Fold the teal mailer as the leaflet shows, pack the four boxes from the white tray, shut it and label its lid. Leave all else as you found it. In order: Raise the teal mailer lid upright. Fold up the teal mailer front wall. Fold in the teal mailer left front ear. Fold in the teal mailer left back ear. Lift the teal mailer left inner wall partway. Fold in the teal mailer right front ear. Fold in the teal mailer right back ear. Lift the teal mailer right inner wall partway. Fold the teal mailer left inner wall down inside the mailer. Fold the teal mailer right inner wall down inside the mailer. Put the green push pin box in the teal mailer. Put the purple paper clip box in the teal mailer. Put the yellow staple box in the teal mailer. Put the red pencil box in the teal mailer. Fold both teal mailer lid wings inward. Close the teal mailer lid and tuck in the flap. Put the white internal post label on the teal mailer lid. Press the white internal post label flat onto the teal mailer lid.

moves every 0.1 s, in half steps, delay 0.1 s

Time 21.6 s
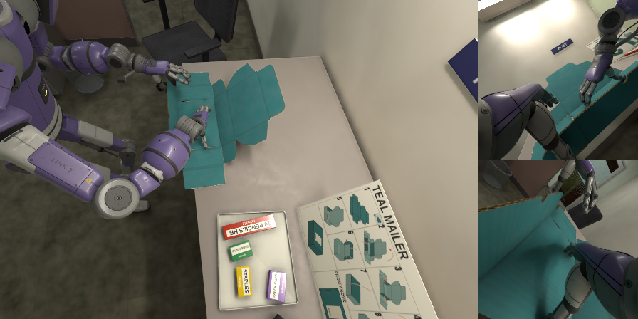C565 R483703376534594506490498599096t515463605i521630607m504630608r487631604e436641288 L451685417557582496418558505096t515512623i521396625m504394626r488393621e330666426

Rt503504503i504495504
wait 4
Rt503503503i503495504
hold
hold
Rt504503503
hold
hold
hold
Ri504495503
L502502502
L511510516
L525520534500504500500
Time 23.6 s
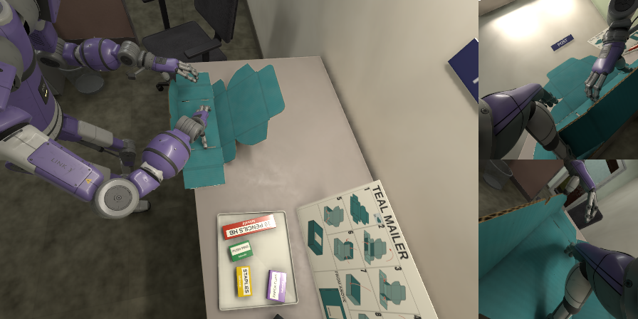C565 R483703377534594506489498599096t515463605i521630607m504630608r487631604e436641288 L461687424555584496417555506096t515513623i521396625m504394626r488393621e341670433

L562496485500492508500
L560500474500492508500e569520470
L554504463502492508500t500498501e564514481
L544506456502492510500e556508485
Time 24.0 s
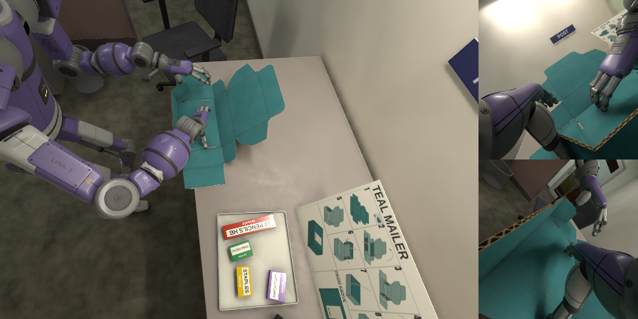C565 R483703377534594506490498599096t515463605i521630607m504630608r487631604e436641288 L473687419550587499413550501096t515514622i521396625m504394626r488393621e356674427

Ri505496504 L532506447500492510500t500497501e545506479
L519506441500492508500e534504477
L502508438500492508500e520504480
Rt504504502 L488506439500492510500t501499500e511502484
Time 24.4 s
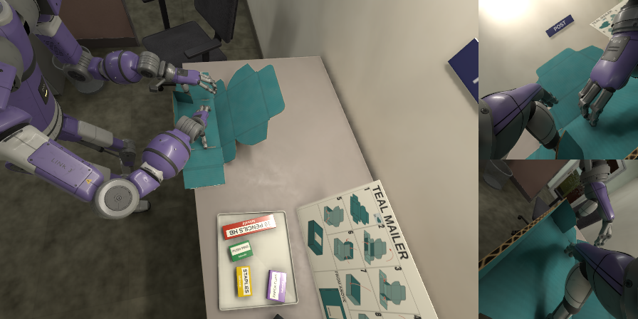C565 R483703377534594506489497599096t515463605i521630608m504630608r487631604e436641288 L477689407544590502410544496096t515511623i521396625m504394626r488393621e363675423

L473508446500492510500t501500500e500500492
L464508454500492510500e492500502
Ri504495503 L469508469t501502499e492500510
L483504485e497498515
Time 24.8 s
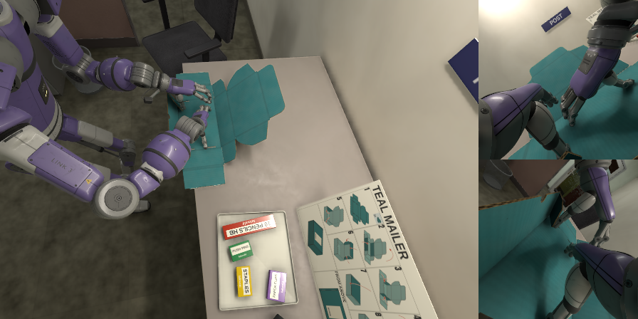C565 R483703376534594506490498599096t515464605i521630607m504630608r487631604e436641288 L470690398538592504408538491096t515510623i521396625m504394626r488393621e363675422

Rt504503502 L491504494e500498518
Ri504495503 L493502497e501498516
L496502499e502498510
Ri504495503 Lt501500500e501498506
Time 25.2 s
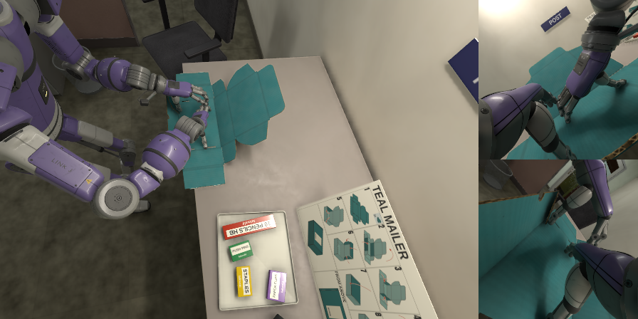C565 R483703376534594506490498599096t515463605i521630607m504630608r487630604e436642288 L469690397538592504408538491096t515511623i521396625m504394626r488393621e362675425

hold
Rt503502502 Lt501499500
Lt500498500
Lt500498500i500498499
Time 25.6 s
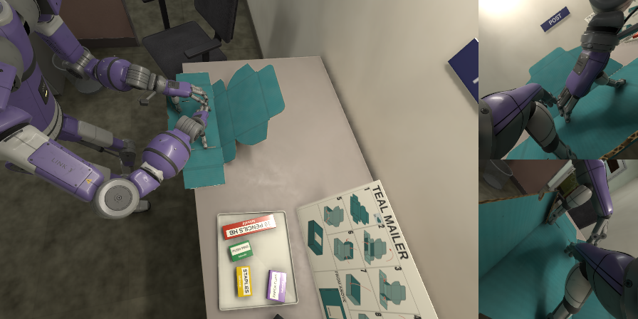C565 R483703377534594506490498599096t515463605i521630607m504630608r487630604e436641288 L469690397538593504408538491096t516509623i521396625m504394626r488393621e362674426

Rt504503502 L500500498t500498501
Rr500501501 L500502498i500497499
hold
Ri504495504 L500502500
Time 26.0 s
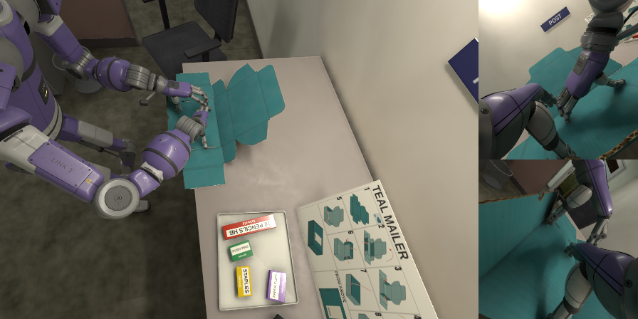C565 R483703377534594506490498599096t515463605i521630607m504630608r487631605e436641288 L468690397538593504408538491096t516507624i521396625m504394626r488393621e362674426

Rr500499500 Lt500501499i500499500
hold
hold
Lt501501500
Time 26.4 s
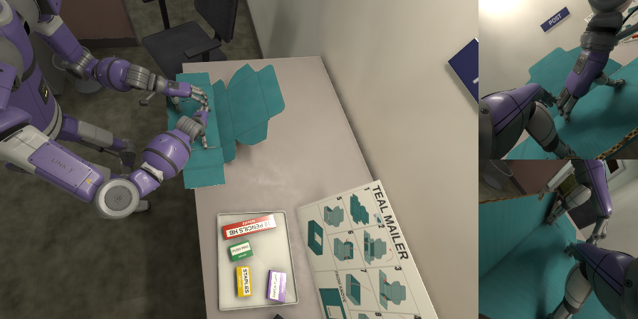C565 R483703377534594506489498599096t515463605i521630607m504630608r487630605e436641288 L468690397538593504408538491096t516506623i521394624m504394626r488393621e362674426

hold
L517500515e521498522
L545498540e545492540
L552496565500498500500e542488549
L538494580500498498500t499504500
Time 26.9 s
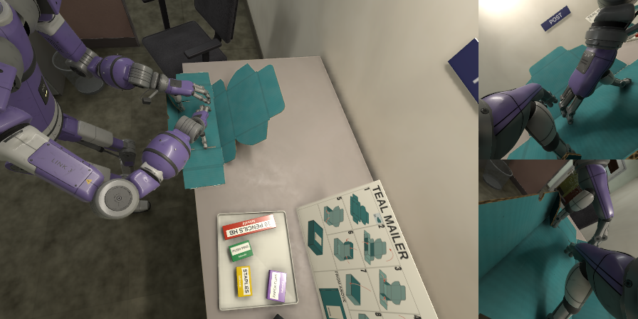C565 R483703377534594506489498599096t515463605i521630607m504630608r487630605e436641288 L474690402538593504408538491096t516507624i521394624m504394626r488393621e368673432

L513498585500496500500t499505499
Rt503503502 L490500584499494504500
L483498579497492515500
L484494575495490527500
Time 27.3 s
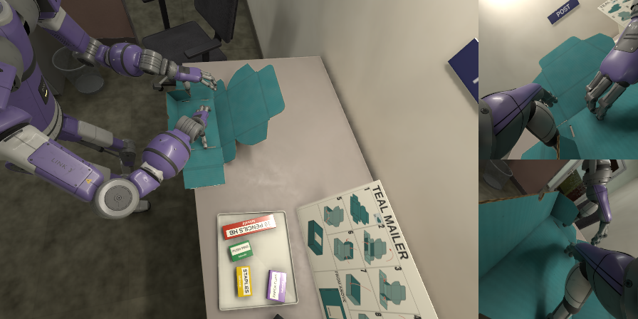C565 R483703377534594506489498599096t515463605i521630607m504630608r487630605e436641288 L475690420536593504408536488096t515512623i521394624m504394626r488393621e367670443

L489492569495490536500
L489490567493492538500
L494492560491492538500
L502492551491494538500
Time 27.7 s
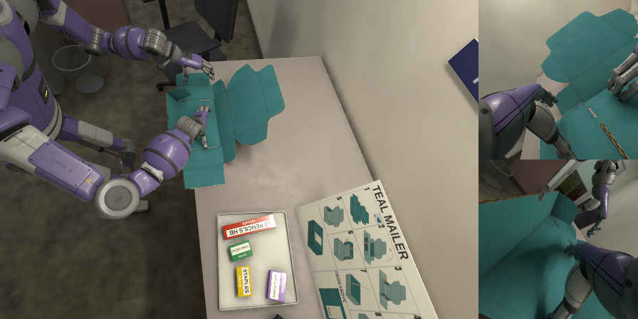C565 R483703377534594506489498599096t515463605i521630607m504630608r487630605e436641288 L471688434512599501403512480096t515512623i521394624m504394626r488393621e375665452

L513492536489496537500
L525494522485496536500e575470516
L531496514482496534500e580464513
L533496512482496534500
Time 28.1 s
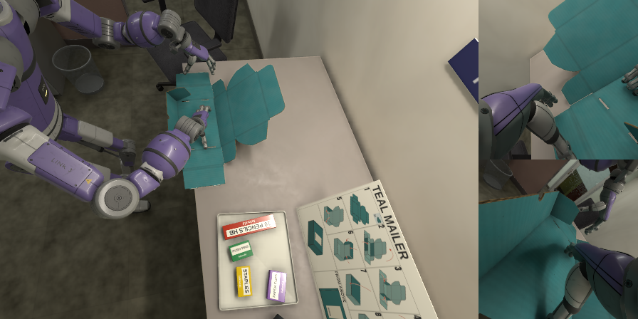C565 R483703377534594506489498599096t515463605i521630607m504630608r487630605e436642288 L474687440485598491404483478096t515512623i521394624m504394626r488393621e390659455

L535496509482498534500
L536496509482498534500
L535498509482498532500
Rt503502502 L535498509482496532500
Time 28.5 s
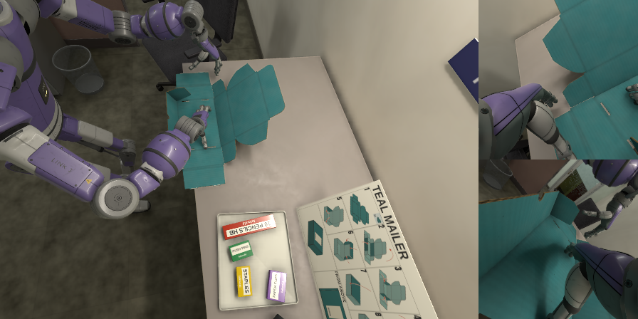C565 R483703377534594506489498599096t515463605i521630607m504630608r487630605e436641288 L480685442461590478412457480096t515512623i521394624m504394626r488393621e407650453

L534500505482496534500
L533504500482498534500
L520512478487498525500
L504522450493498514500
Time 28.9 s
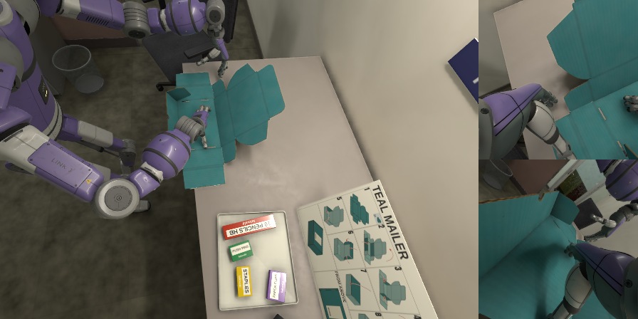C565 R483703377534594506489497599096t515463605i521630607m504630608r487630605e436641288 L485685441442574466425435486096t515512623i521394624m504394626r488393621e423638447

L483524446499500504500
L462512463502500498500
L449492478505500493500i500501500
L445476478506500489500
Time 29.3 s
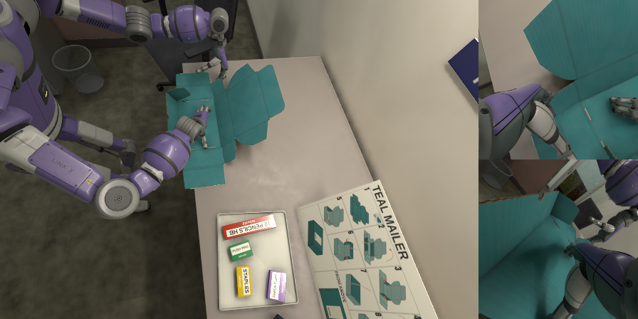C565 R483703377534594506489497599096t515463605i521630607m504630608r487630605e436641288 L480687432441573465427433486096t515512623i521393624m504394626r488393621e416647446

L449470469507502486500e445532531
L455470458509502486500i501501501e453516540
L465476446509502486500e466504535
L475484438507502486500e480498524
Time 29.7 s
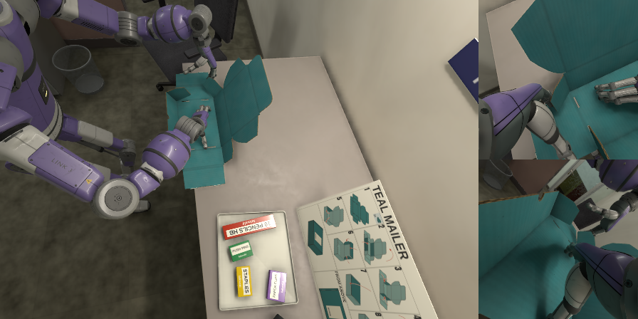C565 R483703377534594506489497599096t515463605i521630607m504630608r487630605e436642287 L471682425449581471420443483096t515512623i521393624m504394626r488393621e406652453

L487492435507502484500e493492516
L499500433507502484500e502498498
L512510436507502484500e510508478
L522520436507502484500i501502501e514514467
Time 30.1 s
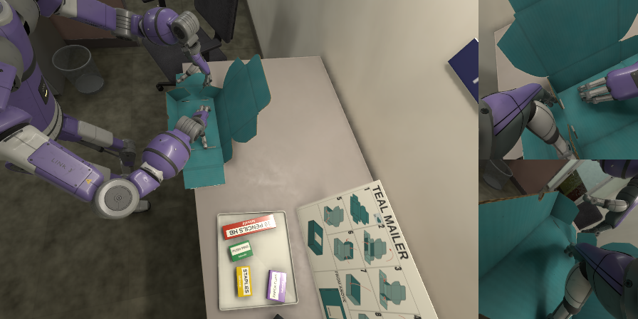C565 R483703377534594506489497599096t515463605i521630607m504630608r487630605e436641288 L469681412458588477414454481096t515512623i521394624m504394626r488393621e406651452

L533530449507502484500
Rt503503502 L539536460507502484500
L531530473506500489500
L520518488
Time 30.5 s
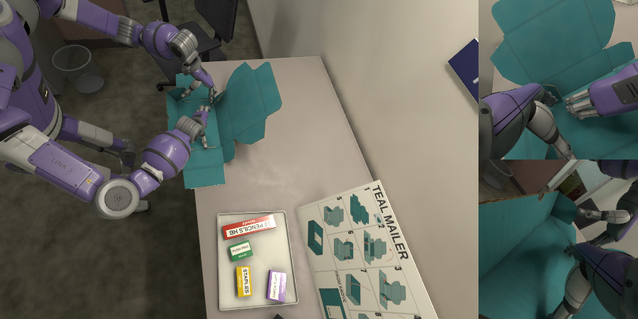C565 R483703377534594506489497599096t515463605i521630607m504630608r487630605e436642288 L476687402468593483409465479096t515512623i521396625m504394626r488393621e409654446

L512510498i500499499
L508508498
L506506499i500497499
Li500495498
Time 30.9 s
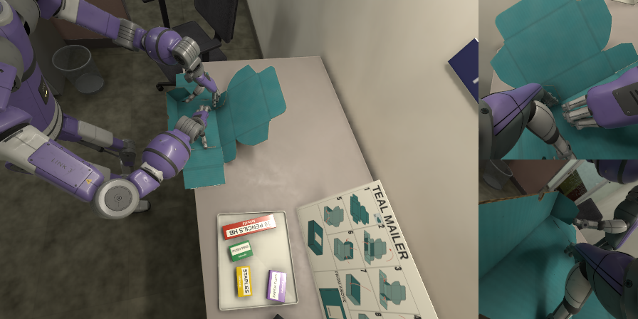C565 R483703377534594506489497599096t515463605i521630607m504630608r487630605e436642288 L478689401469594483408466479096t515512623i521398626m504394626r488393621e409654445

Li500494498
Li500495498
hold
Li500496498
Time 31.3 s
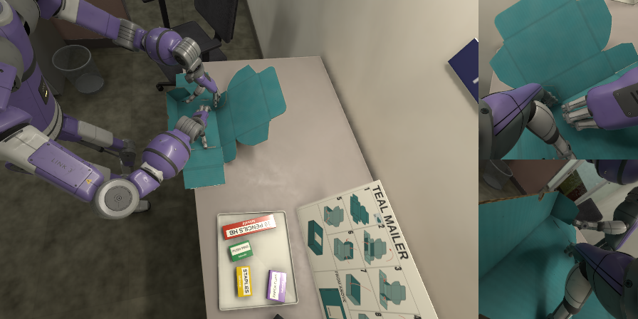C565 R483703377534594506489497599096t514463605i521630607m504630608r487630605e436642288 L478689401469594483408466479096t515512623i521395624m504394626r488393621e409654445

L494472501507504493500
L484428501515510483500
L475410507517512474500
L468420515514514471500i500497499
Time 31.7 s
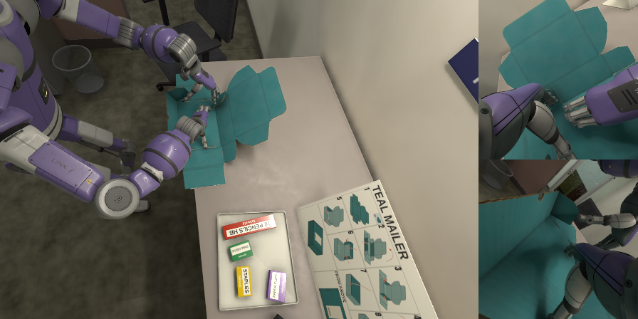C565 R483703377534594506489497599096t515463605i521630607m504630608r487630605e436642288 L476679401477597490405475481096t515512623i521395624m504394626r488393621e409652448

L464446526510516467500i500498500
L462472536504516467500i500499500
L462490542502514467500e417496574
L462496542501514465500
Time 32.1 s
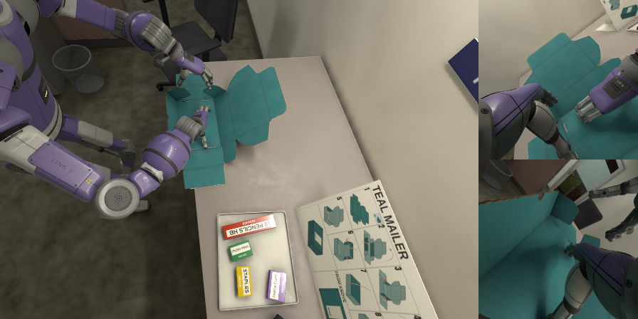C565 R483703377534594506489497599096t514463605i521630607m504630608r487630605e436642288 L469669407500600497400500490096t515512623i521394624m504394626r488393621e397651461

L462498542499516464500
L462498542499516464500
Rt504503502 L462496542499516464500
L464498542499514465500
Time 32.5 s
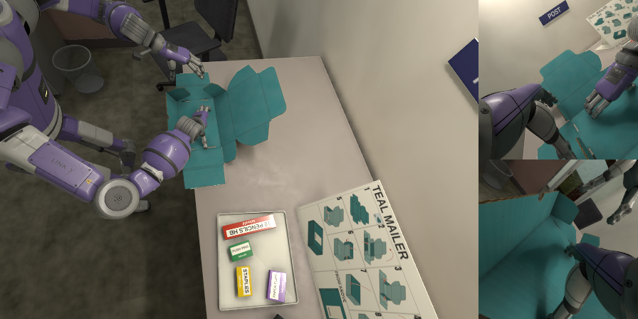C565 R483703377534594506489497599096t514463605i521630607m504630608r487630605e436641288 L462668416527596496404527501096t515512623i521394624m504394626r488393621e374646476

L464500542499514464500
L466504542499514464500
L467510537496514462500
L468520535494514462500
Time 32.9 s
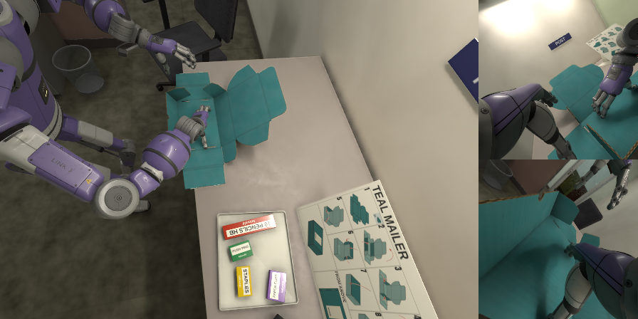C565 R483703377534594506489497599096t515463605i521630607m504630608r487630605e436641288 L455668425551586491415551511096t515512623i521394624m504394626r488393621e352634483

L471530530495512464500
L475538529494510469500
L479542527494508473500
L477548527494506473500
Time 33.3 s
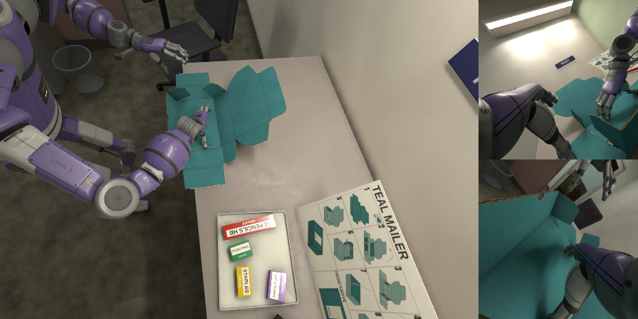C565 R483703377534594506489497599096t515463605i521630607m504630608r487630605e436641288 L450673431569570483431571515096t515512623i521394624m504394626r488393621e329646465

L478548523493506473500
L476550523490508471500e498578345
L478552523489510465500
L476556525489510464500
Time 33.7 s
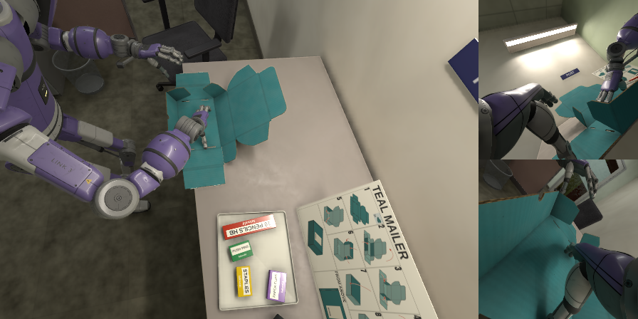C565 R483703377534594506489497599096t515463605i521630607m504630608r487630605e436642288 L445683436581554476448584514096t515512623i521394624m504394626r488393621e327663432

L476554525489512464500e553532477
L499542525492510469500e560524513
L549518523496504482500e571520529
Ri505495503 L576484513500498500500
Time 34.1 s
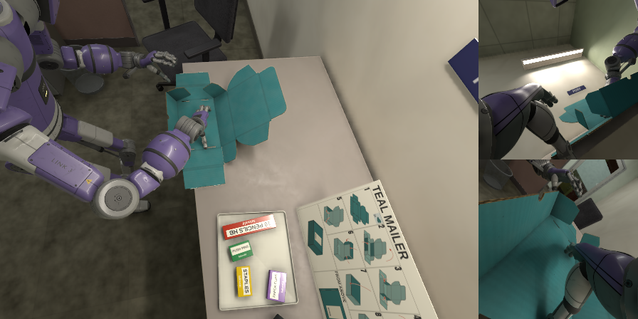C565 R483703377534594506489497599096t515463605i521630607m504630608r487630605e436642288 L441691440589533468469595511096t515512623i521394624m504394626r488393621e335668430

L556448503502492512500
L527422493506488517500
Ri505496503 L520412480506484519500
L524416467506482519500t499497501
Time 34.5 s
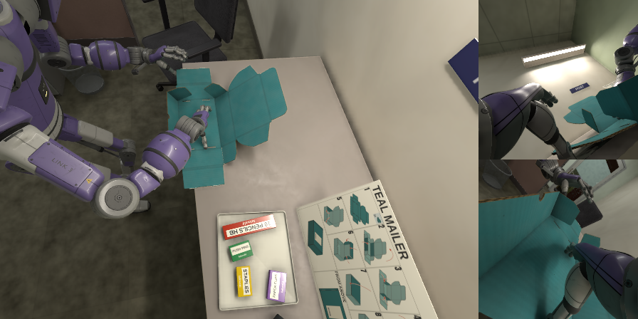C565 R483703377534594506490498599096t515463605i520629607m504630608r487630605e436641288 L452683442588538472464593511096t516514622i521394624m504394626r488393621e337668434

L526420456506482521500
L528428447504482522500t498496502
Ri506496504 L531436439504482520500t498495502
L533446432502480518500t498494501
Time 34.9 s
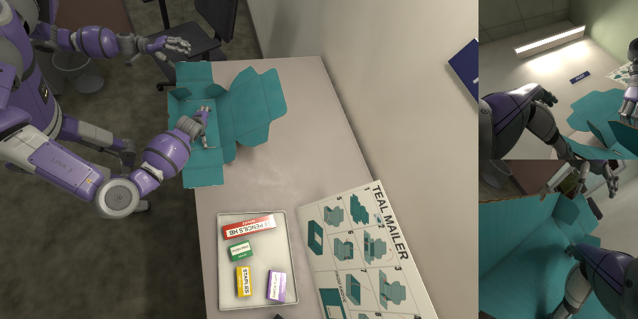C565 R483703377534594505490498600096t515463605i520630607m504630608r487630605e436641288 L458665431583554486447584508096t515515622i521394624m504394626r488393621e334658454

L532462426502480520500
Ri507496503 L531478422501480524500
L531492418501482526500t501498501
Rt503502502 L521502441502488520500t502498501e576538464
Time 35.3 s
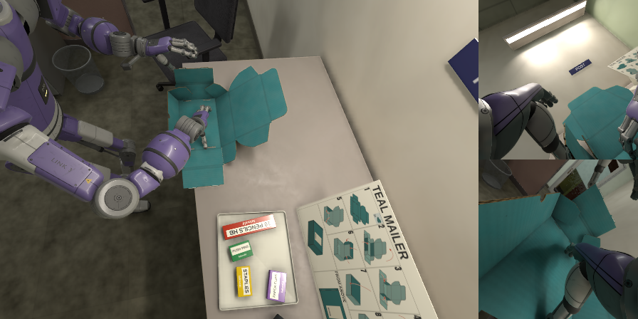C565 R483703377534594506490498599096t515463605i520630607m504630608r487630605e436641288 L464658416575566498434575501096t513511622i521394624m504394626r488393621e354661459

Rt502502502 L500506490502500510500
L479510539500508502500t503498501
Ri507495502 L465512568498514498500t502500501
L455516568498518500500t502502500
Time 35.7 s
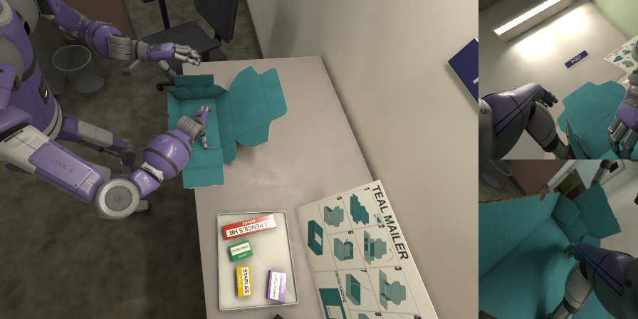C565 R483703377534594506490497599096t515463605i521630607m504630608r487630605e436641288 L463660416571571499429571502096t514509623i521394624m504394626r488393621e351655466

L442524557500520508500t502503499
L446524535502516512500
L473514516t500502500
Ri505496504 Lt499501500
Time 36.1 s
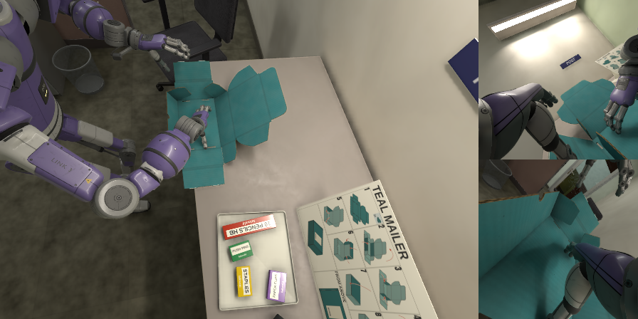C565 R483703377534594506490498599096t515463605i522630606m504630608r487630605e436641288 L452664426566574490427567511096t516512623i521394624m504394626r488393621e340639476

hold
hold
hold
Rt502503502i504496503
hold
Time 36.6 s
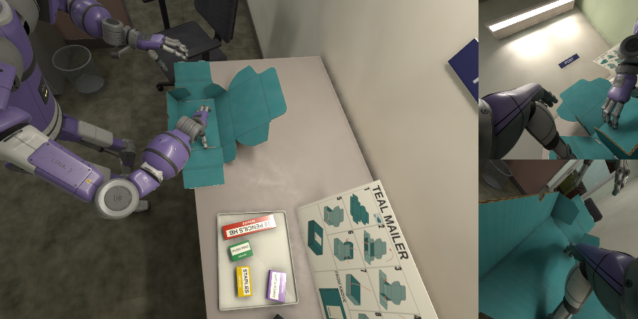C565 R483703377534594506489497599096t515463605i521630607m504630608r487630605e436641288 L452664426566574491427567511096t515512623i521394624m504394626r488393621e340640476

hold
hold
Ri504496503
hold
Rt503503502
Ri503496503
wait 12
Ri503495503
Rt504502502
hold
hold
hold
Lt500502499i500497499m500498499
Ri503496504 Lt499510495i500489494m500492495r500496498
Lt500517491i500483489m500484490r500488493
Rt503503502 Lt500519487i500483487m500484488r500485490
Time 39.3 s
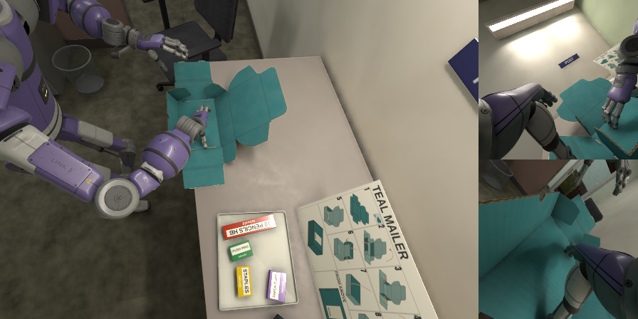C565 R482703377534594506489498599096t515463605i521630607m504630608r487630605e436641288 L452664426566574491427567511096t515519620i521387621m504389622r488391620e340640476

Lt499514488i500487489m500485488r500485489
Lt500507493i500492492m500490492
Lr500491493
Lt500501498
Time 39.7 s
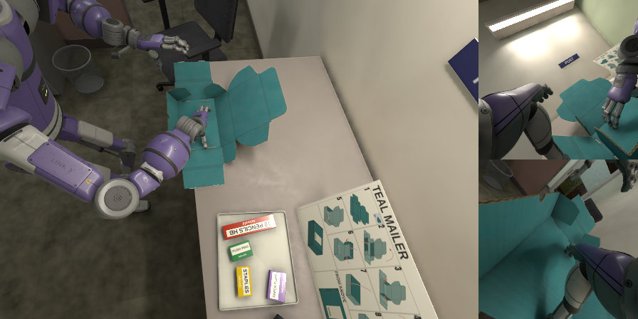C565 R482703377534594506489497599096t515463605i521630607m504630608r487630605e436641288 L452664426566574491427567511096t515535607i521371608m504370609r488374608e340640476

R497516496t502504504i502493505m500498502r500498502 L502500500500502502500
R497500496t501509509i501490508m500492507r500492507 L513498495504512509500
R497478495498502500500t501513511i501486511m500488510r500488510 L524496489507522517500
R499460484504508501500i501485510m500488509r500487509 L521496484511528522500
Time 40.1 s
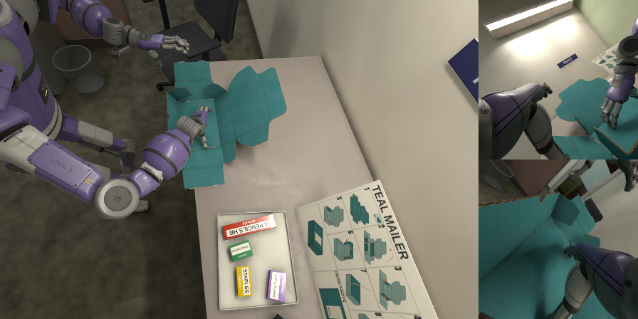C565 R482702376534594506489498599096t514464607i520628609m504627611r487627608e436641287 L452664425564576489425565514096t515536606i521370607m504369608r487369604e343637479

R500452467509516504500t500509506i500485509m500488508r500487508 L508496478511530524500
R494460452514524507500t500505503i500489506m500488507r500488507 L501494475511530526500
R495476446518530507500t500504502i500496502m500495503r500496503 L503494475511530526500
R494486442520532508500t500504502i500496502m500495502r500496502 L509496476511530524500
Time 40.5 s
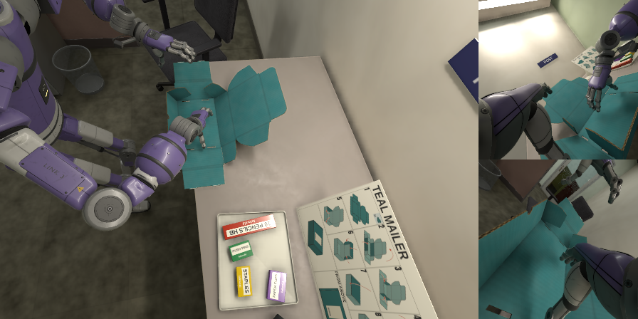C565 R481693369531595508503491600096t515478617i521608623m504609624r487609620e430638276 L454663420545588484420548537096t515536606i521370607m504369608r488369604e362620490

R496488440518534509500t500505503 L513496475511532524500
R496488440518534509500t500507504 L518500470513532522500
R494488442518532509500t500505501i500496501m500497500 L522502465514534518500
R495488444518530509500t500499500i500501500m500500501 L522508459516534511500
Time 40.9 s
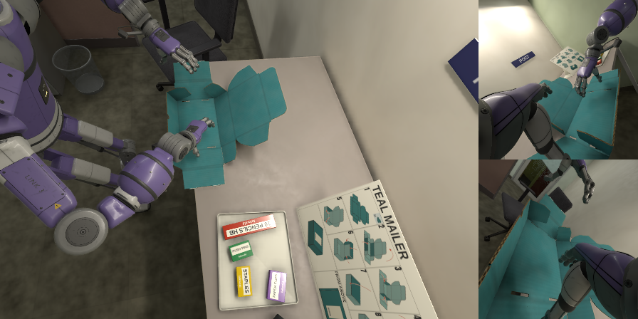C565 R480690357528595514527478594096t515485622i521606624m504606625r488607621e420636265 L457663415527595485425530558096t515536606i521370607m504369608r488369604e375621489

R495488444518532509500t500503502m500500501 L525514454519534504500
R494488442520532508500i500501500m500501500 L531522451520534498500
R494488440520532506500t500503501 L534526448521534494500
R491490445517534505500 L534528448520532490500
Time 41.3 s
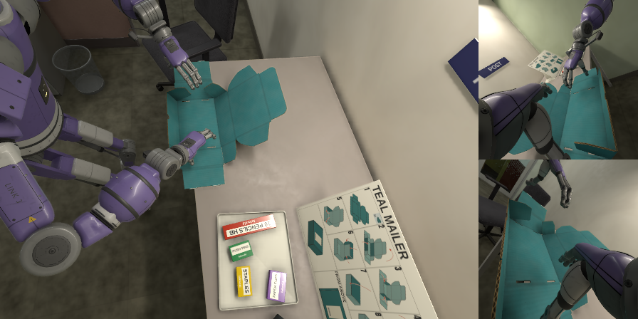C565 R479687345527594521549468581096t515488623i521606624m504606625r488607621e410633257 L463667405522597492441519579096t515536606i521370607m504369608r488369604e390627482

R486492450517534503500 L534528448520532488500
R477494458518532498500 L534528448520532490500
R469496465517532495500 L534532446520532490500
R460498473516534491500 L531546451520530490500
